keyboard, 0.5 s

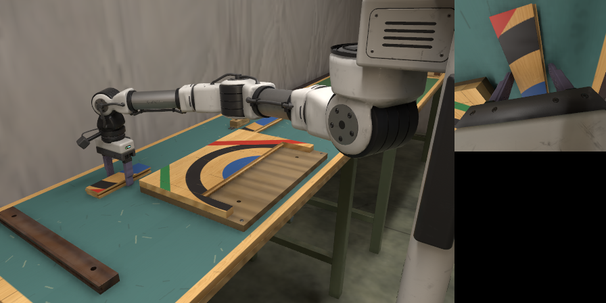R -323 473 954, 0 100 0, -81 0 58, 72. Base. Camera 488, -1 39 92, 100 3 0

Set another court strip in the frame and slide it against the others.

> f1 x23
